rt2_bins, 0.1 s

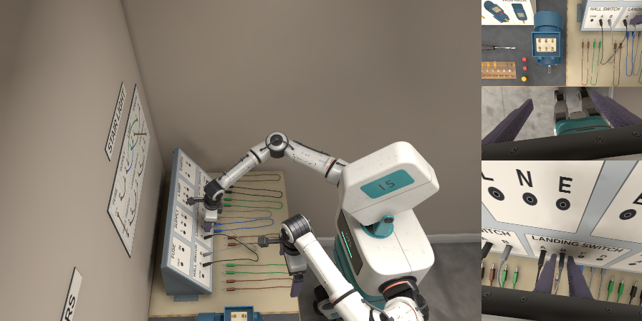R 595 -333 907, 17 -2 -98, -15 -99 0, 24. L 366 74 1229, 0 0 -100, 0 -100 0, 128. Base. Camera 580 608 2427, -9 -64 -76, -99 17 -2

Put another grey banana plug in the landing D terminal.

0 123 127 135 128 126 128 208 128 128 128 128 128 128 0 128 128 128
